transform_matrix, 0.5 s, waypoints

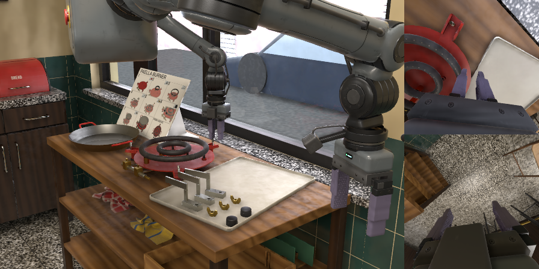R 336 -519 1117, 0 0 -100, 0 -100 0, 94. L 410 426 966, 0 -1 -100, 72 -70 1, 24. Base. Camera -124 -1126 1484, 28 91 -30, 95 -30 -1
right matrix: 1.000 0.000 -0.001 0.336 0.000 -1.000 -0.001 -0.519 -0.001 0.001 -1.000 1.117; gripper: 0.094
left matrix: 0.697 0.717 0.005 0.410 0.717 -0.697 -0.011 0.426 -0.005 0.011 -1.000 0.966; gripper: 0.024
base: 0.000 0.000 0.000

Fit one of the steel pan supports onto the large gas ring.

right matrix: 1.000 0.000 0.000 0.337 0.000 -1.000 0.000 -0.519 0.000 0.000 -1.000 1.117
left matrix: 0.857 0.515 0.003 0.466 0.515 -0.857 -0.002 0.425 0.001 0.003 -1.000 0.933
